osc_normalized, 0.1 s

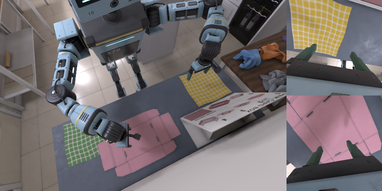R 640 -158 77, 2 16 -99, 94 -35 -3, 78. L 474 363 136, 0 0 -100, 0 -100 0, 110. Base. Camera 798 -92 819, -44 13 -89, 39 92 -6

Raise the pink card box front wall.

[0.020, -0.015, -0.034, 0.007, -0.006, 0.082, -0.42, 0.000, 0.000, 0.000, 0.000, 0.000, 0.000, -1.00, 0.000, 0.000, 0.000]
